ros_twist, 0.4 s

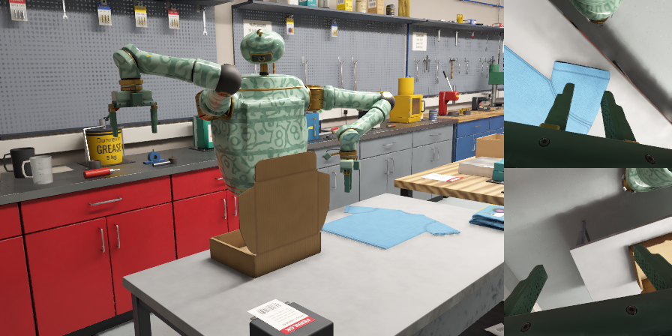R 192 -579 390, 0 0 -100, 0 100 0, 110. L 253 253 89, 1 0 -100, -60 80 0, 35. Base. Camera 1516 -1028 525, -82 54 -19, 55 83 -4

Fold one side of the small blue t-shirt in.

right_twist: {linear: {x: 0.000, y: 0.000, z: 0.000}, angular: {x: 0.00, y: 0.00, z: 0.00}}
right_gripper: {position: 0.110}
left_twist: {linear: {x: -0.009, y: 0.009, z: -0.019}, angular: {x: -0.01, y: 0.00, z: 0.02}}
left_gripper: {position: 0.035}
cmd_vel: {linear: {x: 0.000, y: 0.000}, angular: {z: 0.000}}
